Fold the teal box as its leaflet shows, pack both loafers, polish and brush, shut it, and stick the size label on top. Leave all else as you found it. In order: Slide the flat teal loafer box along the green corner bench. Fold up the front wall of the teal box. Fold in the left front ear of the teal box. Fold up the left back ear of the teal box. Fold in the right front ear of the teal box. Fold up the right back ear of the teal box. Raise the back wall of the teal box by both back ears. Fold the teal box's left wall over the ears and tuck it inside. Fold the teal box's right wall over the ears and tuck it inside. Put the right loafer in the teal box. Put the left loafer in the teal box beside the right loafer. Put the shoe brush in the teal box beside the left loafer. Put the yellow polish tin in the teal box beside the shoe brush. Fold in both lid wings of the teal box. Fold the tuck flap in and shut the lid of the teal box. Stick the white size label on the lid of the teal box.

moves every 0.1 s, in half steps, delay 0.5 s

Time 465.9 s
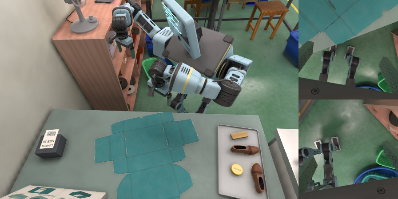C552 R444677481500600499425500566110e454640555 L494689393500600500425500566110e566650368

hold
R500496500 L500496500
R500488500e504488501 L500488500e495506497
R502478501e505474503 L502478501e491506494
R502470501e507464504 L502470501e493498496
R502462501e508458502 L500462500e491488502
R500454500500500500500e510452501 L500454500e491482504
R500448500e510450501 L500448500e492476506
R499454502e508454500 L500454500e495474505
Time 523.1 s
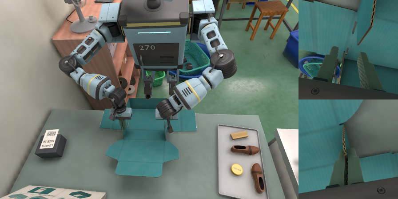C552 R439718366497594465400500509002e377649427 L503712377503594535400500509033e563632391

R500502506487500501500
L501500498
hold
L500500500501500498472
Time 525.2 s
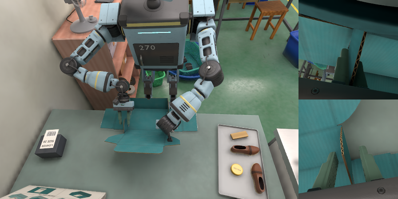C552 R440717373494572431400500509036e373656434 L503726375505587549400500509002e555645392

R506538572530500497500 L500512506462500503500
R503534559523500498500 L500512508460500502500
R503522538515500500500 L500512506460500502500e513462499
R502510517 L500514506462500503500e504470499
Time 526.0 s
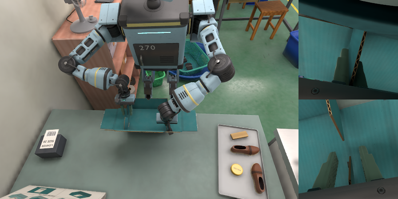C552 R442724393497592460400500509036e371655435 L503729377502597522400500509002e564635391

L500516500481500501500e510530503
hold
L500510500502500501500
hold
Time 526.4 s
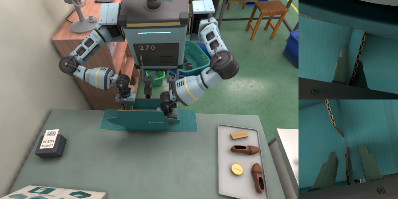C552 R442726397497593464400500509036e371655435 L503732379499600490400500509002e566632391

hold
R501516496504500499497
R500530492506500500495
R499528479
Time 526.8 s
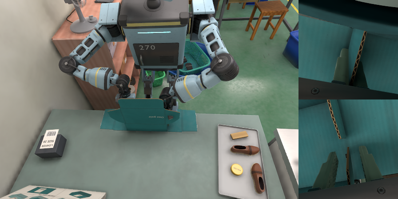C552 R442726397497593464400500509036e371655435 L503734379498597475400500509002e567635391

R500518469500500500493
R498514467
R499518471500500500488
R499520479
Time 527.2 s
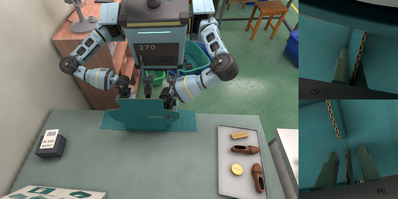C552 R442728397497594466400500509031e372656435 L503734379498597475400500509002e567636391

R499518487
R500516492498500499488
hold
hold
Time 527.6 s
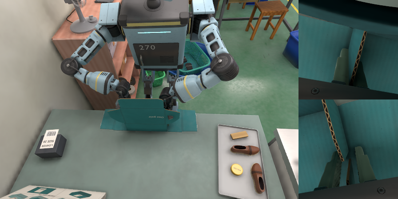C552 R442732390497594467400500509017e374657434 L503734379498597475400500509002e567636391

hold
hold
hold
L499502498500500500500
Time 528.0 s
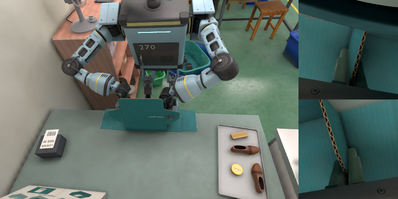C552 R441733389496595468400499509003e375658433 L503734379498597475400500509002e567636391

hold
L499502496
hold
L499502498
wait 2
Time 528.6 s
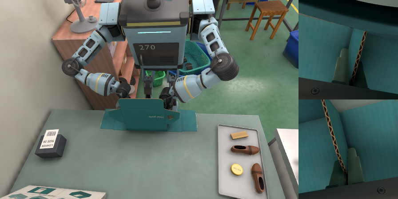C552 R442733388496595468400499509002e375658432 L503734379498597475400500509002e567636391

hold
hold
hold
R497516495
hold
L499502498500500500524
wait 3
L500498500
L499480502502500501500
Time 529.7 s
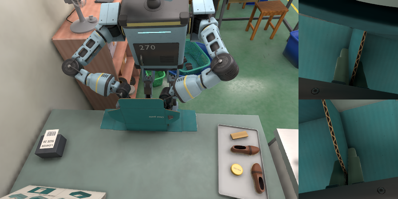C552 R442733388496594467400499509002e375658432 L503734379498597475400500508003e567636391

L500454506504500501500
L502428517504500499500e516448500
L505414530506500500493e520438503
L523420531510500501500e543442511
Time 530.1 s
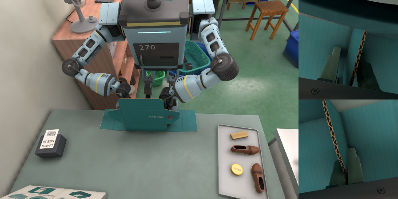C552 R442733388496594467400499509002e375658432 L503734379498597475400500508026e567636391

L549438527512500503489e569454520
L577466514513500505500e593474530
L597490502515502506494e607490540
L605508494514502504500e602500545
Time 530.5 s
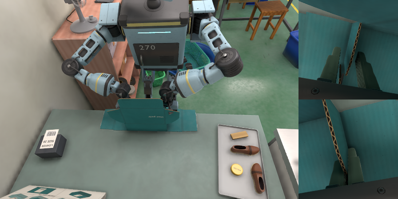C552 R442733388497594467400500509002e375658433 L503722382498597477400500509025e570629391

L605520494513500499500e589510546
L601532491512500495500e579532545
L598542488512500493500e566538542
L589556490510500492500e549542535
